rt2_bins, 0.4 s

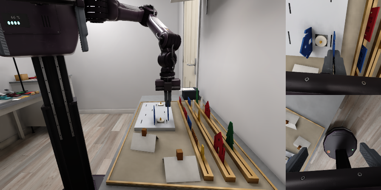R 439 69 378, 0 0 -100, 0 -100 0, 110. L 230 476 120, 0 0 -100, 56 83 0, 2. Base. Camera 739 104 349, -87 41 -27, 45 89 -7

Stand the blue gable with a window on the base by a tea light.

0 128 128 128 128 128 128 0 125 123 123 129 128 128 255 128 128 128
